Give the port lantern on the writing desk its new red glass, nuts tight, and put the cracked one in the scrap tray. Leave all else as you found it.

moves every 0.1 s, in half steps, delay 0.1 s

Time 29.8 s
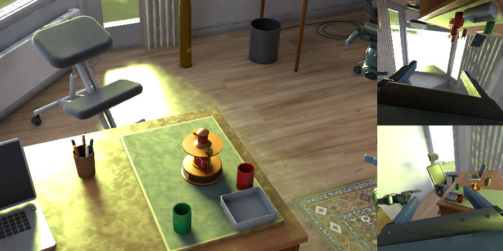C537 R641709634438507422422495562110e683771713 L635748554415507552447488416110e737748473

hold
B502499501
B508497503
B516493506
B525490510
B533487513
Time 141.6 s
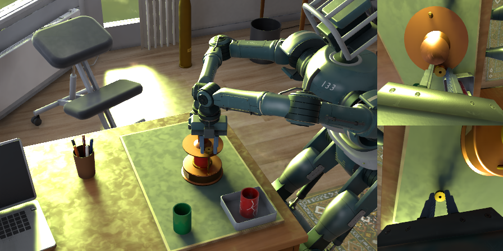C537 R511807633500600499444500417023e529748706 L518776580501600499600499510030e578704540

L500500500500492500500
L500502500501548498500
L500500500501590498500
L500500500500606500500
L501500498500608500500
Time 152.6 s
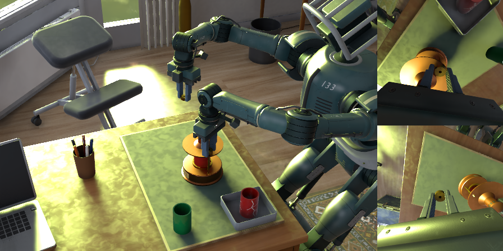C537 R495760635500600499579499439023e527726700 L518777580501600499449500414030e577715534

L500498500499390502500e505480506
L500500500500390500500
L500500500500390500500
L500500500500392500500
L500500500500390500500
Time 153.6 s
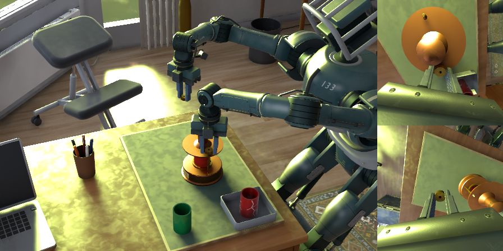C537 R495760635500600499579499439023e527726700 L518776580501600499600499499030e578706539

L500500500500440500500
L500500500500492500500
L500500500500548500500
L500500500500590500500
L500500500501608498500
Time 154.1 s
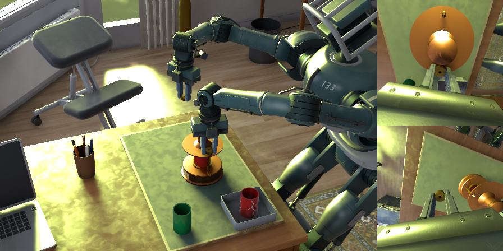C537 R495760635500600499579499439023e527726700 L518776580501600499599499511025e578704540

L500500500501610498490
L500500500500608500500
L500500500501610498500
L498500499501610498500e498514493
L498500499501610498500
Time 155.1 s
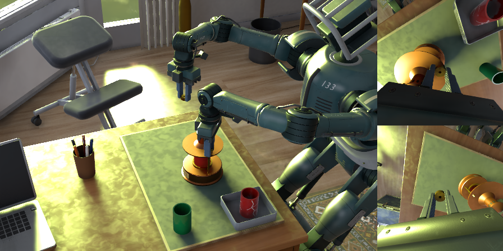C537 R495760635500600499579499439023e527725700 L518776580501600498460499408025e577714535

L499500502502610501500e499510496
L499500502502610499500
L499500502501610498500
L499500502501610498500
L499500502502610499500
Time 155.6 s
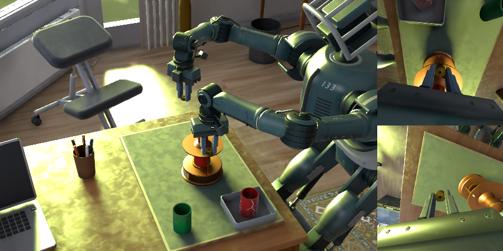C537 R495760635500600499579499439023e527726700 L518776580501600498401500488025e576718534

L501500502502610499500
L501500502501610498500
L501500502501610498500e498504501
L502500501501608498500
L502502501499610498500
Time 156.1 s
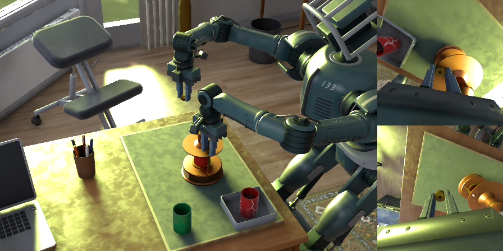C537 R495760635500600499579499439023e527725700 L518777580500600499440501580025e576721533

L502502501499610498500
L502502501499610498500
L502502501499602498500
L502502501499562498500
L502502499499522498500
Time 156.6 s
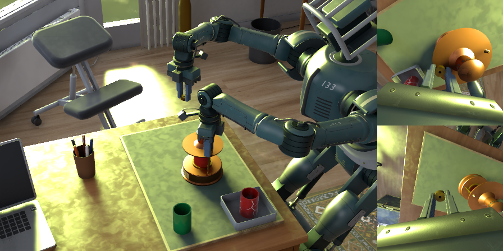C537 R495760635500600499579499439023e527725700 L518777580500600499527501596025e575724532

hold
hold
L502500499500496500510
L502500499500486500505
L502500499498452499500
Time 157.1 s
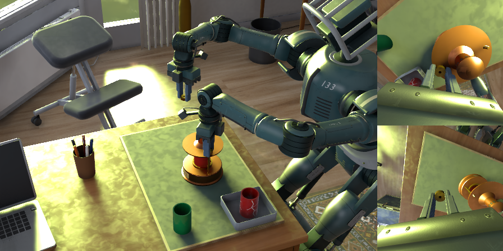C537 R495760635500600499579499439023e527725700 L518777580501600499534501594029e575724532

L500500500498416499500
L499500502500400500500e501486504
L500500500500398500500
L500500500500396500500
L500500500499396502500
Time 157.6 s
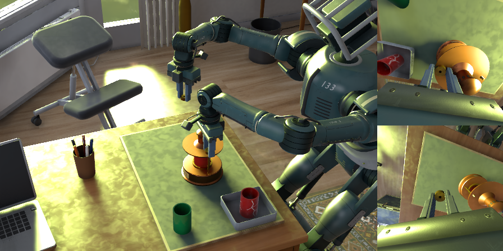C537 R495760635500600499579499439023e527726700 L518777580501600499455502589030e576722533

L500500500499396502500
L500498500500398500500
L500500500500398500500
L500500500499398502500
L500500500499398502500e504484501
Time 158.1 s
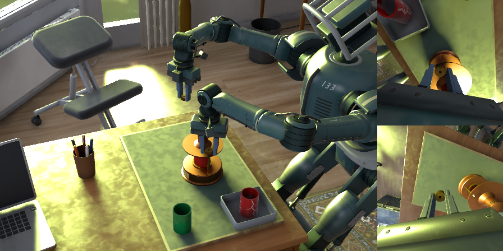C537 R495760635500600499579499439023e527726700 L518777580501600499401501512030e576720533

L500500500500396500500
L499500502500396500500
L500500500500398500500
L500500500499396502500
L500500500499398502500
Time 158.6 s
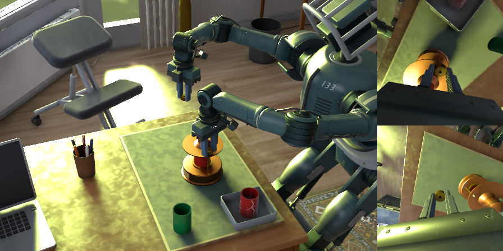C537 R495760635500600499579499439023e527726700 L518777580501600499435500424030e576717534

L500500500500398500500e502482507
L500500500500398500500
L500498500500396500500
L500500500500404500489
L498500499500444500500
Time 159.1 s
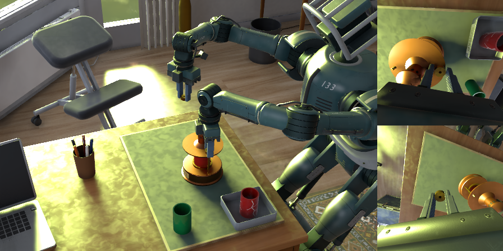C537 R495760635500600499579499439023e527726700 L518777580501600499527499404030e577712535

L500500500500492500500
L500500500500546500500
L500500500500586500500
L500500500500600500500
L500500500500602500490
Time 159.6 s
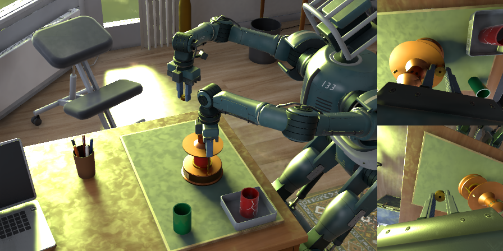C537 R495760635500600499579499439023e527726700 L518777580501600499499499400025e577713535

L500500500501604498500e498508499
L500500500501604498500
L500500500500604500500
L500500500500604500500
L500500500501604498500
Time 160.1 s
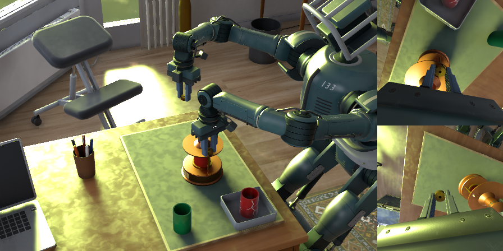C537 R495760635500600499579499439023e527726700 L518777580501600498416500446025e576716534

L500500500501604498500
L500500500501602498500
L500500500501604498500
L500500500501604498500
L500500500501600498500e501504498
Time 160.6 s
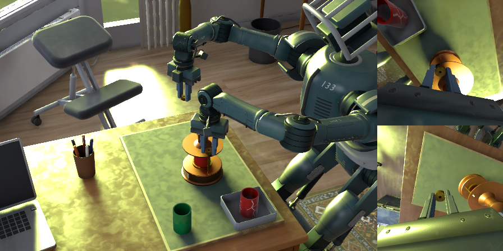C537 R495760635500600499579499439023e527726700 L518777580500600498408501540025e576720533

L500500500501578498500
L500500500501554498500
L500500500501546498500
L500500500499544498500
L500500500499542498500
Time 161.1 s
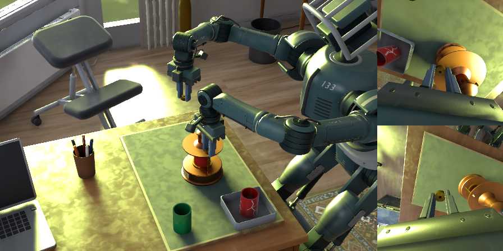C537 R495760635500600499579499439023e527726700 L518777580501600499450501586025e576722533

L500500500500542500500
L500500500500544500500
L500500500500544500500
L500500500500542500500
L500500500500542500500
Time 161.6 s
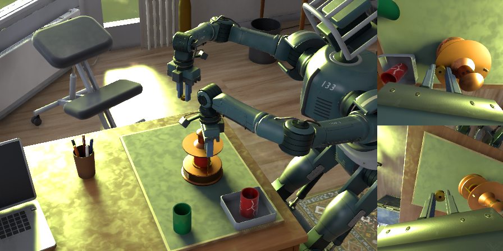C537 R495760635500600499579499439023e527726700 L518777580501600499485501599025e575723533

L500500500500544500500
L500500500500544500500
L500500500500542500500
L502500501500540500500
L502500501500526500500
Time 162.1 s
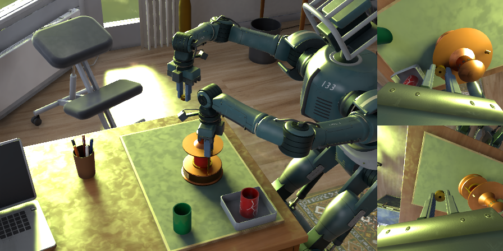C537 R495760635500600499579499439023e527726700 L518777580501600499529501596025e575724533

hold
L500500500
hold
L500500500501500498510
L500500500501498498505
L500500500500488500500
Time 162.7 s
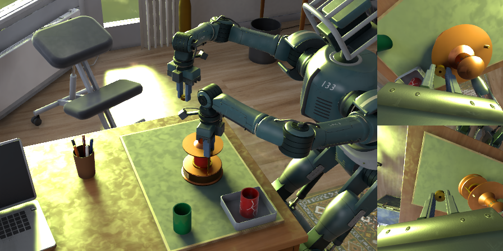C537 R495760635500600499579499439023e527726700 L518777580501600499536501593030e575724533

L500500500499452502500
L500500500498416499500e504486501
L500500500500400500500
L500500500499404502489
L500500500500444500500
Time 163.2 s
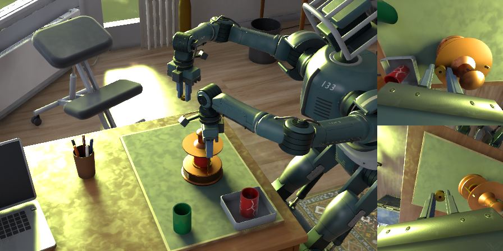C537 R495760635500600499579499439023e527726700 L518777580501600499482501598030e576722533

L500500500500488500500
L500500500500518500500
L500500500500534500500
L500500500500540500492
L500500500500542500500
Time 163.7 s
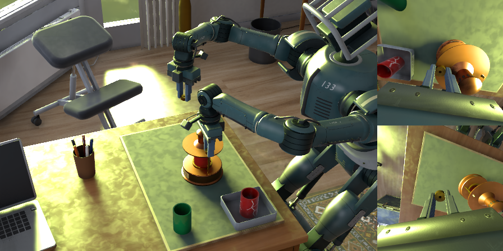C537 R495760635500600499579499439023e527726700 L518777580501600499471501596024e576722533

L500500500501542498500
L500500500501542498500
L500500500500544500500
L500500500500542500500
L500500500500532500500
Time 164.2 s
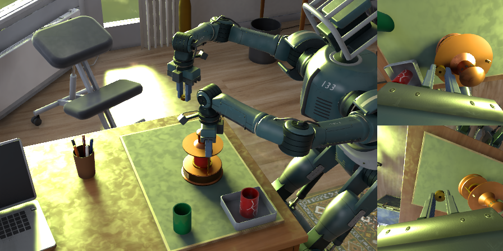C537 R495760635500600499579499439023e527726700 L518777580501600499510501600023e575724533

L500500500500490500500
hold
hold
hold
hold
L500500500500498500510
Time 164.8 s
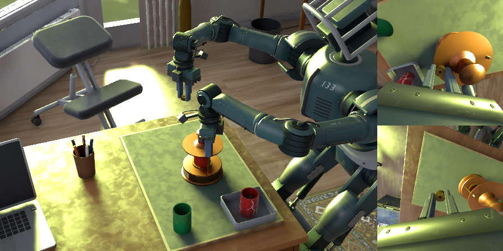C537 R495760635500600499579499439023e527726700 L518777580501600499514501599023e575724533

L500500500500498500508
hold
hold
L500494500
L500478500
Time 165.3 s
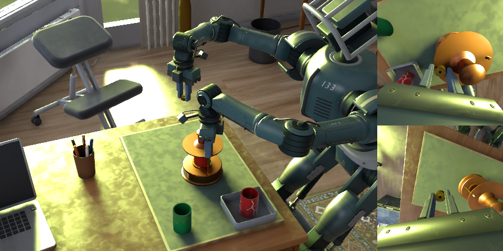C537 R495760635500600499579499439023e527726700 L518777580501600499513501599031e575724533

R502500494 L502458499499498502500
R509502478 L509436492499494504500
R518506453 L520430483500490506540
R529510425 L533448468498482512540
R536512409 L544472457497474516540
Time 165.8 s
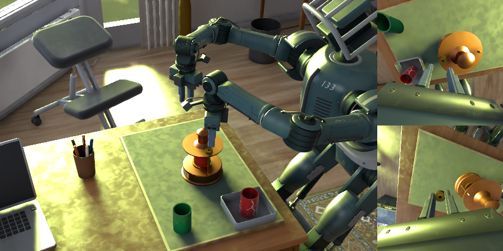C537 R498761628500600499579499439023e526726697 L521762577497600498507502600039e578718531

R536512409 L548482454499470518536
R532510422 L547484456500470519500
R521508446 L548482454502472520500
R512504468 L548482454503472518500e568490448
R507502483 L548482454503472518500
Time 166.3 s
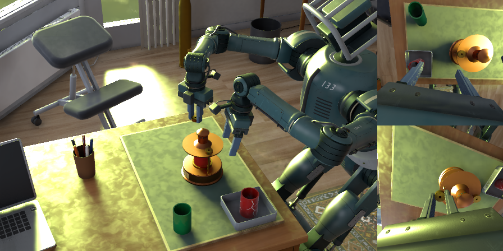C537 R505764608500600499579499439023e524726679 L534757564479598495479500598080e594714514

L546482458503472518500
R501498498 L543484463504476516500
L535488469504480514500
L523492478503486509500
R500500500 L513494485501492504500
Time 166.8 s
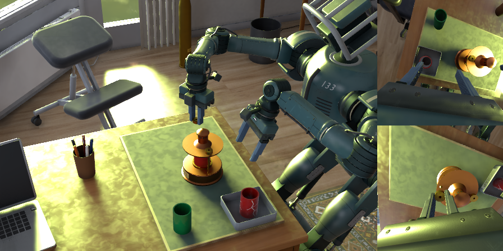C537 R506764606500600499579499439023e524726677 L545753554466594492458492590080e611714503

L504496493499496502500
L503498497
hold
hold
R502516499
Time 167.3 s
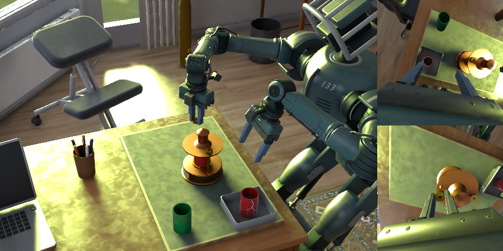C537 R506764606500600499579499439023e523726677 L546752552464593492456491589080e615714501

R505532497
R502538499498500499500
R502536501
R502528501
R500520500
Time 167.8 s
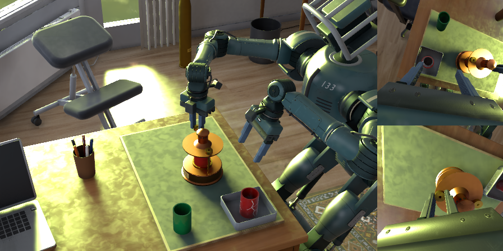C537 R507772606501600498579498439023e523729678 L546752552464593492456491589080e614714501

R500512500
R500512500
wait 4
R500510500
R500508500
R498506499
hold
